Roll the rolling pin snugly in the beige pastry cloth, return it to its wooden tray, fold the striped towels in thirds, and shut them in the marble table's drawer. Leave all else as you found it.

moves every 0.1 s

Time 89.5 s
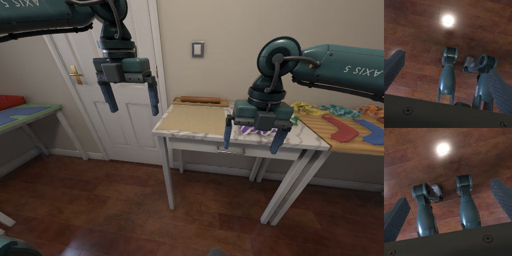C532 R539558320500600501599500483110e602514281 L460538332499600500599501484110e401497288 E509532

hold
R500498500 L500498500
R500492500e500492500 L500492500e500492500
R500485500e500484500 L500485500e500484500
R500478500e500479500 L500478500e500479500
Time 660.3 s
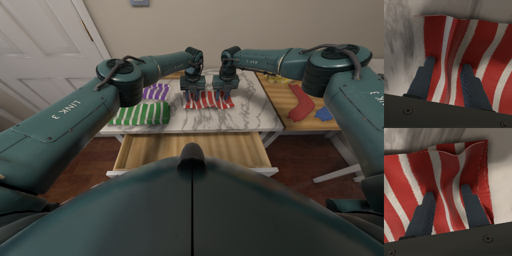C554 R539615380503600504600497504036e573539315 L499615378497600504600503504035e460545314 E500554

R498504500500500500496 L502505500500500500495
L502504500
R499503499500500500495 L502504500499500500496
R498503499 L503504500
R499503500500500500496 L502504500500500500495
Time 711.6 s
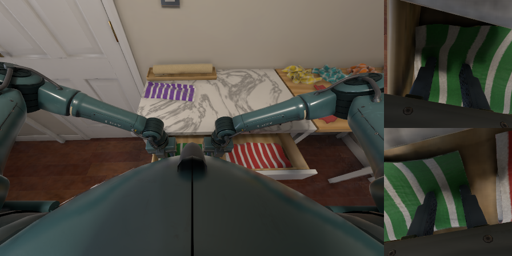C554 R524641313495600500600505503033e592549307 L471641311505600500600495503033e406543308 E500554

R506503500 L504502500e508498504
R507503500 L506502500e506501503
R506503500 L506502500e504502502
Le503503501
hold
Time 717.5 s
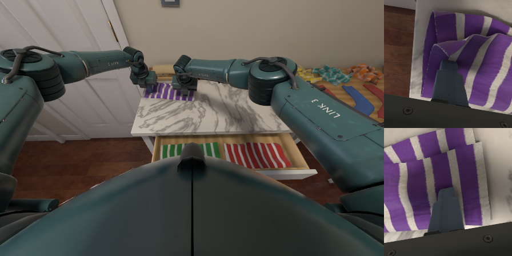C554 R493614390500591541600503495000e543545315 L442614395500596528600502494000e417540313 E500554

R503503497 L502502497
R506503494 L505502492
R509503489 L508502487
R511503486 L510502484500499500500
R512503485499499499500 L510502483499498499500
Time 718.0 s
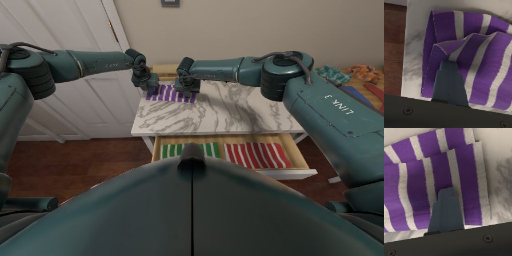C554 R496614385500591542600503495000e550542316 L446615389500596528600502495000e414537311 E500554

R512503486499498499500 L510502483499498499500
R512503485499498499500 L511502483
R513503485 L511502482499498500500
R513503485499499499500 L511502482
R512503485499499499500 L511502482500498499500
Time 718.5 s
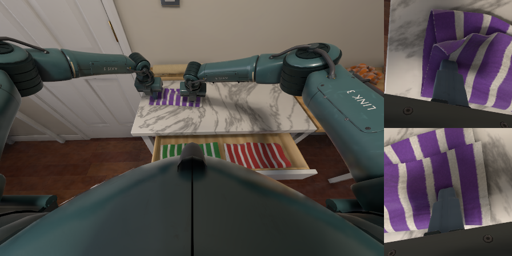C554 R502614378499591542600502498000e560539316 L451615381500596528600501498000e410534310 E500554

R512503485499498499500 L511502482
R512503485 L510502482499498499500
R513503485499499499500 L510502482
R513503485499499498500 L511502482499499500500e499493499
R512503485499499498500 L511502482499498500500e501493500
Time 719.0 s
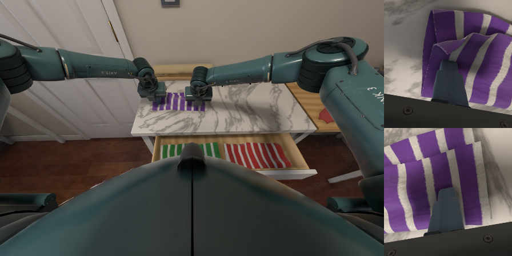C554 R508614371500591541600500501000e568536316 L457615372500596528600500501000e408532309 E500554

R512503486499498499500 L511502483
R512503485 L511501483500498499500
R513503485499499499500 L511501482
R513503485 L511502482499499499500
R513503485499499499500 L510502483499498500500
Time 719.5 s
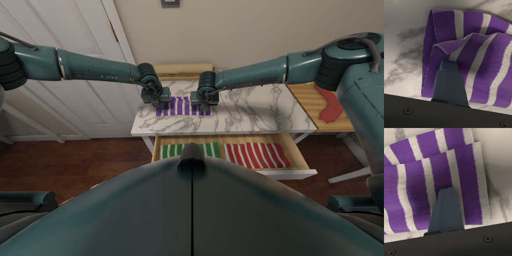C554 R513614364499591541600499503000e576534314 L463615363500596528600499504000e408529308 E500554

R513503485499498499500e513493496 L510501483
R511503486 L510501483500499500500
R508503491499499499500 L506502489500499499500
hold
L500502500
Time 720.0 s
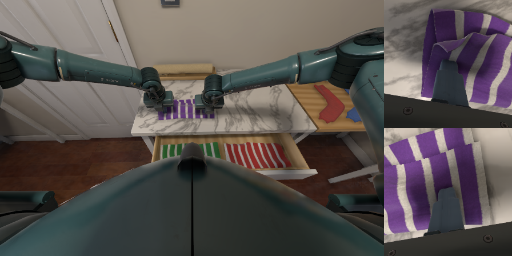C554 R517614359499591541600499506000e580531313 L466615358500596528600498506000e408528308 E500554

R501503499 L500502500499500500500
hold
hold
R501498499 L500496500
R501493499 L500491500
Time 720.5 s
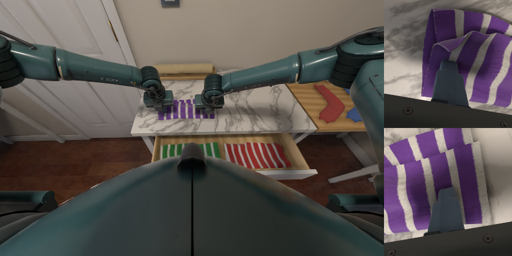C554 R517613359499591541600498505000e580531312 L466613357500596527600498506000e408528308 E500554

R501488499 L500487501
R501487500499500500514 L500487500499500500514
R503491502495500500500 L498490501496501500500
R506495504489501501525 L496494503493501499524
R508496504486501501500 L494497504491501499500
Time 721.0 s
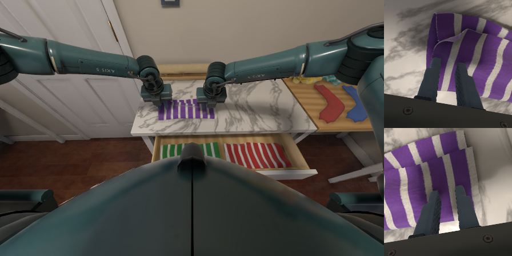C554 R519609360499595531600500505026e582529312 L465608358501598520600498505025e407526308 E500554

R509497504486501501521 L494497503491501499520
R508496504486500501500 L495496503491501499500
R508496504486500501519 L495497503491501499518
R507496504486501501500 L495497503490501499500
R507497504487501501500 L495497502491501499500
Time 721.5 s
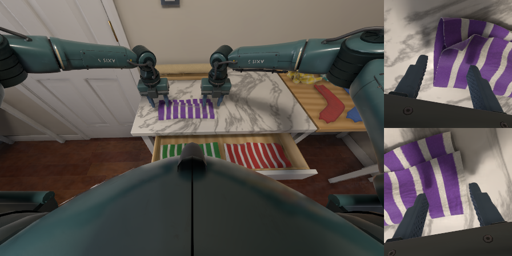C554 R523607362497600505600503503056e581531312 L462607359503600503600497504054e408528308 E500554

R504498502491500501500 L497498502495501499500
L499499501
hold
hold
R501505500 L500505500
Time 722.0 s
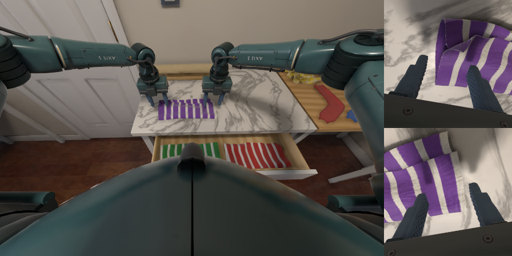C554 R524606362497600500600503503056e579532313 L461606360504600500600496503054e409529309 E500554

R501510500 L501510500500500500503
R501513500 L502513500
R500513500 L502513500e505504503
R500512501 L501513500e505503503
R500511501 L501511500
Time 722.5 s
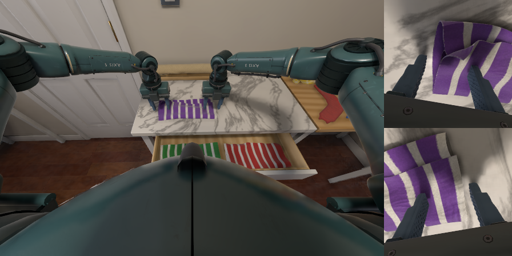C554 R524613362497600500600503503056e579536313 L462613360504600500600496503057e411531310 E500554

R500510500 L501509500
R500507500 L501507500
R500505500 L500506500
R500505500 L500505500
L500503500
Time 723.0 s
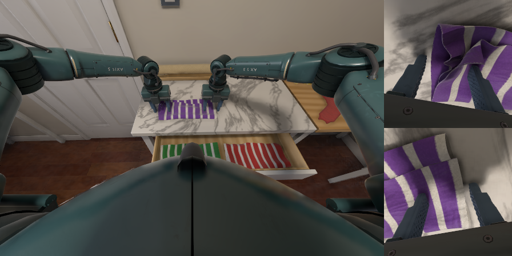C554 R524616362497600500600503503056e578538314 L462616360504600501600496503057e411533310 E500554

hold
hold
R499503499500500501494 L501503500499500500497
R498503499 L502503500
R498503500499500501495 L503503500500500500495
R497504500 L503502500
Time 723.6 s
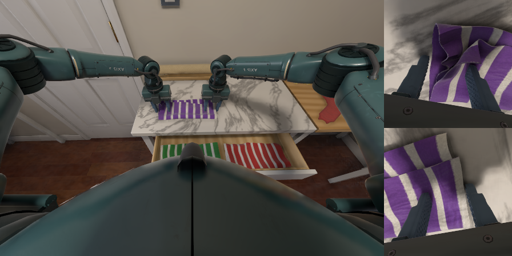C554 R524616362496600501600504503047e578538314 L463616360504600500600496503050e412533311 E500554

R496504500500500500494 L502502500500500499494
R496504499500500501500 L503503500
R497503499499500501495 L502503500499500500496
R497503499499500501500 L503503500499500500500
R497503500500500501496 L502502500500500500495
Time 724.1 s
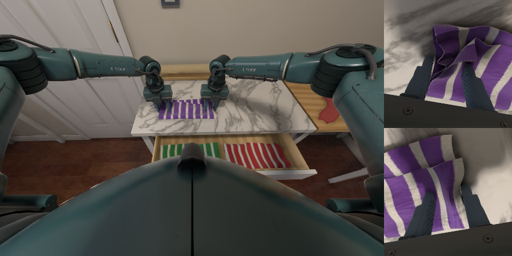C554 R523616362495600500600505503036e578538314 L464616360505600500600495503040e413534311 E500554

R497504499 L502502500500500499500
hold
R499504499
hold
hold
R499504499499500500500
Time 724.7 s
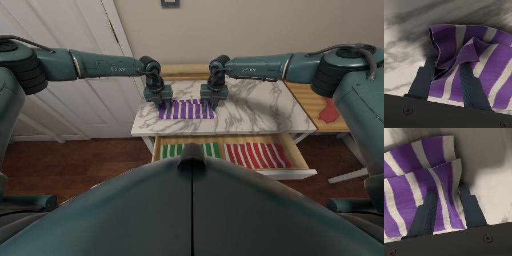C554 R522616362494600501600506503032e578538314 L465616360506600500600494503035e412534311 E500554

R499504499499500500496 L500503499500500501495
R498504499 L501503500500500500500
R498504499500500501494 L501503500499500500494
R497504499 L502503500499500499500
R499504500499500501494 L502503499500500499494
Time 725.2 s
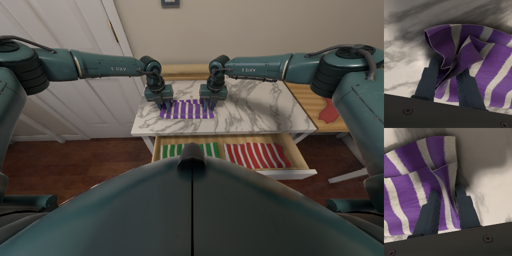C554 R521616362493600501600507503023e578538314 L466616360507600500600493503025e413534311 E500554

R498504499 L503503500500500499500
R499504499499500501494 L502503500500500499494
R498504500 L503502500
R499504500500500501495 L502502500499500499495
R498504500 L502502500
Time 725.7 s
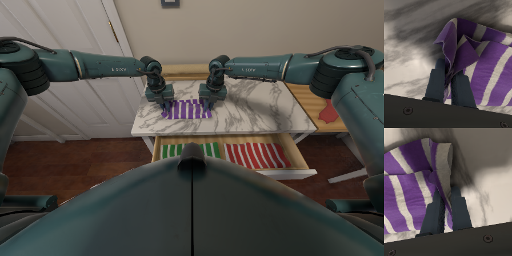C554 R519616362490599500599510503011e578539314 L468616360510600500599490503010e413534311 E500554

R499504500500500500497 L502502500500500499497
R498504500499500501500 L502502500500500499500
R499504500499500501497 L502502500500500499497
R499503500 L502502500500500499500
R499503500500500500500
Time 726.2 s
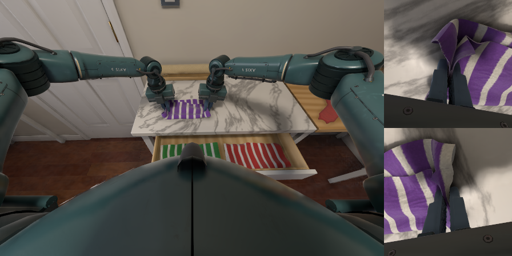C554 R519616362489599500599511503007e578539314 L469616360511599501599489503004e413535311 E500554

hold
hold
L500502500499500500504
hold
hold
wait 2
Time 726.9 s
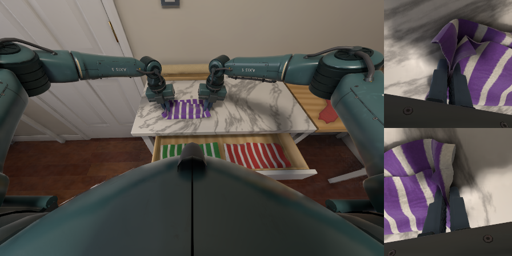C554 R519616362488599500599512503007e578539314 L469616360511599500599489503005e413535311 E500554

R500498500500500501500 L500497500500500499500
R499493499 L501492500
R499489499500500502500 L502487499500499498500
R500487499 L503486499
R502487498 L504486498500500498500
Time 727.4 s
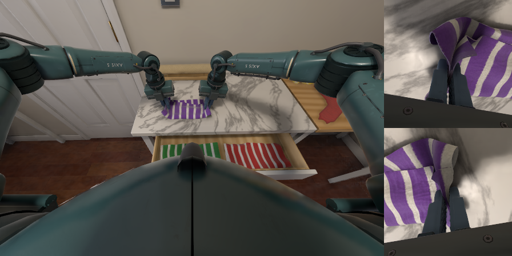C554 R518611362486599500599514503007e579537313 L470611360514599500599486504005e411533310 E500554

R503487497499499501500 L506487497
R505487497 L506487497
R506486497500500501500 L507486497
R506486496 L507486496500500499500
R506487496500500501500 L507487496
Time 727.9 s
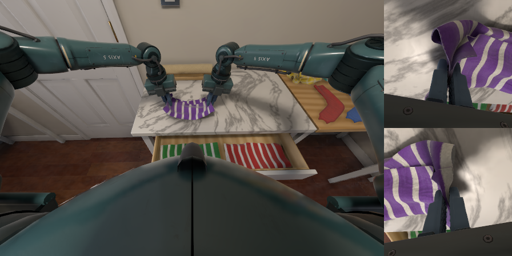C554 R521604360485599500599515503007e584534311 L473604358515599500599485503005e411530310 E500554

R504492497 L504492498
hold
hold
hold
hold
R512499495e511495495 L512499494
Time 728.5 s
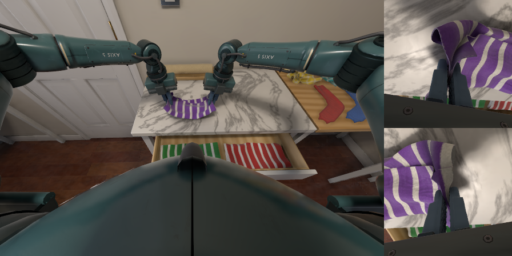C554 R522603359484599499599516503007e586533311 L474602358516599500599484503005e411529310 E500554

R524497490 L524497489
R531495487 L531495486
R530495487500500499500 L530495487e517492505
R529496488 L529495487
R529496488 L529495487
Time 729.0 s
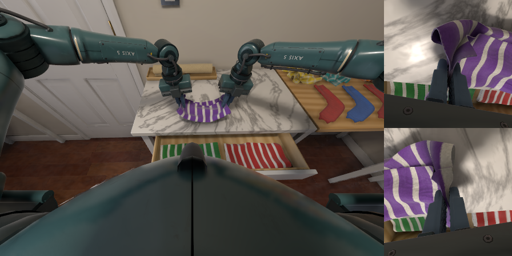C554 R538600352485599500599515503007e599530304 L490600351515599500599485503005e419525312 E500554

R530495488 L530495487
R530495487 L530496488500500501500
R530496487e522496481 L529496488
R530496487500500499500e520495481 L529495487
R529496487 L529496486
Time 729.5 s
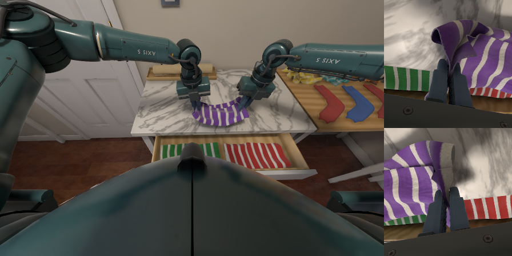C554 R553598345486599500599514503007e611529294 L505597344514599501599486503005e430524315 E500554

R528497486 L529497485
R528498486 L528498485
R527499484 L526499484
R526501482 L525500482499501501500
R526501482500500499500 L526501481
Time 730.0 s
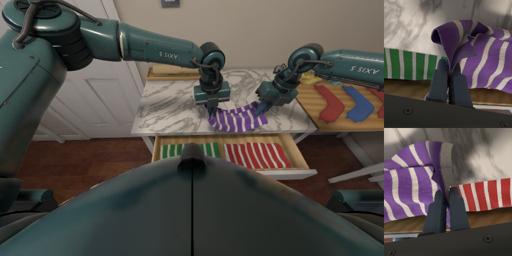C554 R568597337486599500599514503007e621530281 L520597335513599500599487503005e442523316 E500554

R526501482 L526502481
R525501482 L526502481
R526501482 L526501481e524496497
R526501482 L526501482e525496496
R526501482500500499500 L525501482e525499496
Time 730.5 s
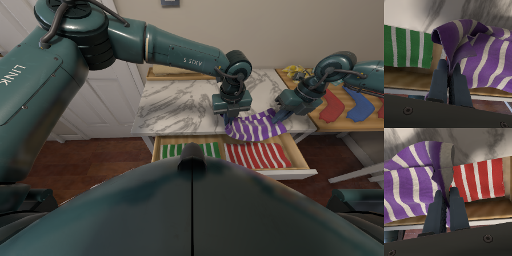C554 R580597328486599500599514503007e629532267 L532597327513599500599487503005e454522314 E500554

R525502482 L525501481500500501500e525500495
R523503483 L523502482e524502495
R521504484 L521504483
R517507485 L517507485
R512510487499500499500 L513510487500500500500
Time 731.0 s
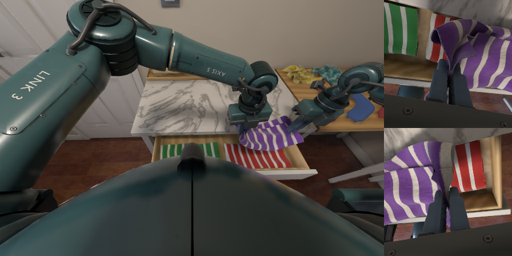C554 R593600318487599500599513502007e633535253 L545600317512599500599488503005e466523312 E500554

R509513488 L508513488500500501500
R507514490500499499500 L506514489
R505515491 L505514491500500501500
R504515492500500499500 L504515492
R503516494 L503516494
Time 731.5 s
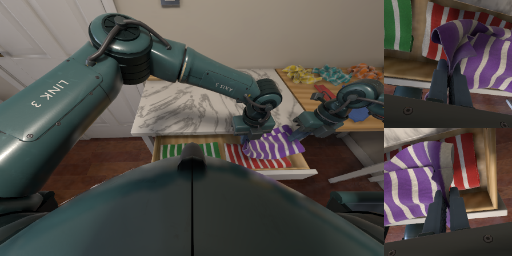C554 R596608313489599500599511503007e634537248 L548607312511599500599489503005e471527311 E500554

R501516496500500499500 L502517497500500501500
R501517498 L501517499
R500517500500500499500 L500517499
R500518501 L500517500e501516501
R500518500 L500518501500500501500e500520501
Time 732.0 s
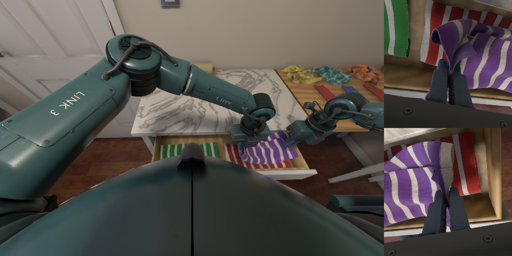C554 R596616313490600499599510503007e633538250 L548616311510600500599490502005e473533310 E500554

R500517500e499502502 L500518501e501518500
R500516500500500499500e499502506 L500517499e501517500
R500510500e499499505 L500509500e500511500
hold
R500500500
hold
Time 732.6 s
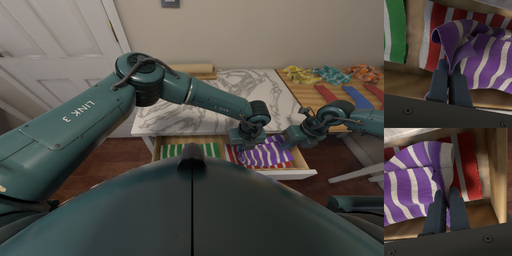C554 R596623313491600499600509503007e633538252 L548622311509600500600491502005e473540310 E500554

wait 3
R500501500 L500501500
R500505501 L500506500
R501511501 L500511500
R501514501 L500514501
R501514501 L500514502e499514499
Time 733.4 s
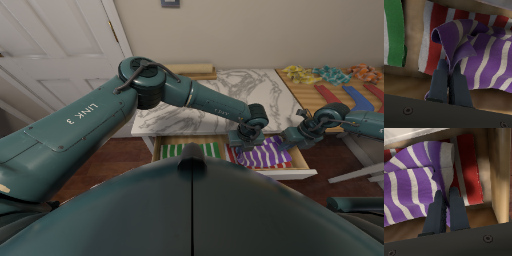C554 R596626313491600499600509503007e633538254 L548626311509600500600491502005e474543310 E500554

R501513501 L500514501e498517499
R500513501e498500507 L500514502e499517498
R500513501e498498509 L500514502e500515497
R501513501 L499514501e500515497
R501512501 L499511501e499513498
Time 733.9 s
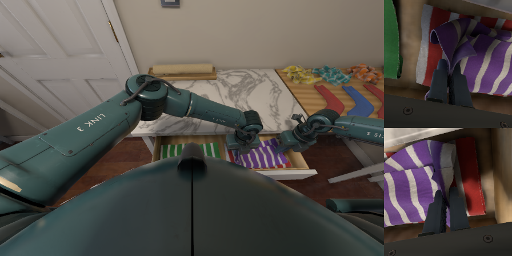C554 R596634313491600499600509503007e632539258 L548634312509600500600491502005e473552309 E500554

R501509501 L500508501e500511498
R501508500 L500508500500499501500e501509497
R500508500501500499500 L499508500e502506498
R500508501 L499508500
R500508500500500499500 L500507500
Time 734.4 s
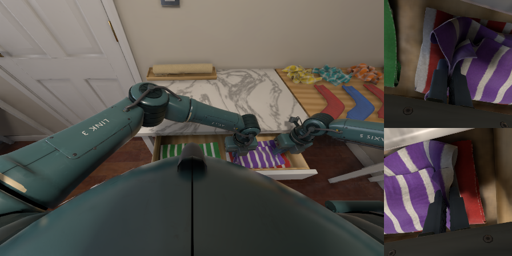C554 R597638314492600500600508503007e631540260 L547638312508600500600492503005e474555308 E500554

R501509500 L500508500500500501500
R501509500 L500508500
R500506500
hold
L500501500
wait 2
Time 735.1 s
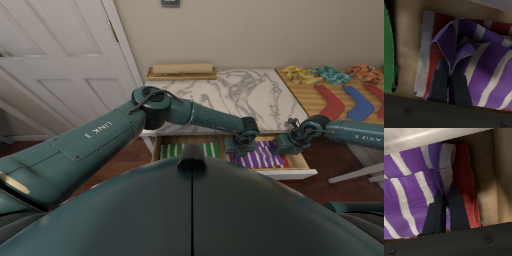C554 R597640314493600500600507503007e631541262 L548640312507600500600493503005e475557307 E500554

R501503500500500499505 L498501500500500501510
R502503500500500498508 L497501500500500502514
R502503500500500498500 L496501500
R503502500500500498505 L495501501499500502509
R503502500500500498500 L495501501499500502500
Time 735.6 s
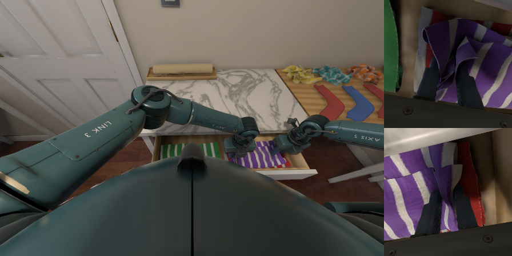C554 R598640314495600500600505503020e631541262 L546640312505600500600495503025e475556307 E500554

R504502500500501498505 L495501501500500503507
R504502500500501498500 L495501500
R504502499500500497505 L496501500500500502507
R504502499 L496501500500500502500
R505502500500500498505 L496501500500500503507e499503499
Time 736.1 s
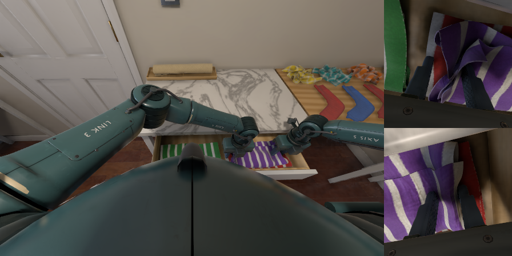C554 R599640314499600500600501503029e631541262 L544640312501600500600499503039e475556307 E500554

R505502500500500498500 L495501500e499504500
R504502499500500498500 L496501500500500502500e499504499
R503502499499500498500 Le500502499
R502501499 L499500500
R501494499 L500494500
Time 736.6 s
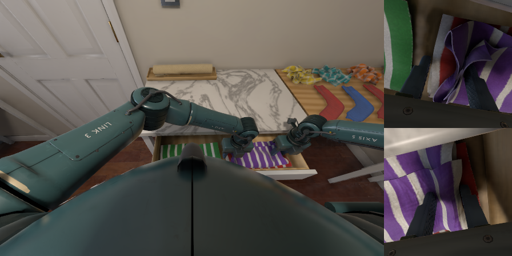C554 R600641314501600500600499503034e630541263 L542641312499600500600501503046e474558307 E500554

R501487499500500500500 L500486500
R500481500 L501481500500500499500
R499480501500500501500 L501481500
R499481500 L501481500
R500483500500500501500 L501482500
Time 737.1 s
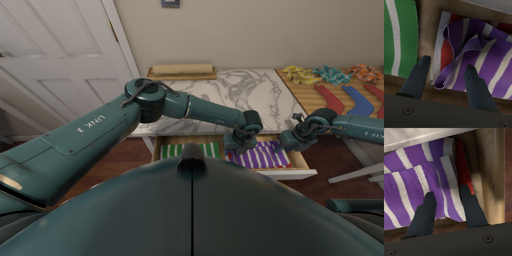C554 R600633314501600500600499503033e632539258 L543633312499600500600501503046e472552309 E500554

R500489500 L500489500499500499500
hold
L500500501500500500500
hold
hold
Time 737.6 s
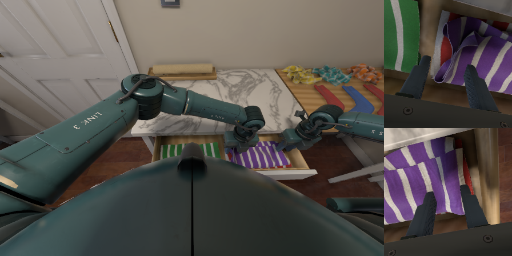C554 R600629314500600500600500503033e632539256 L543629312500600500600500503046e471551310 E500554

L500501500
L501501500500500499489
R498501500500500501500 L507500500500500497500
R496502500 L514499500500500495483
R496502500500500502500 L518499500500500493500
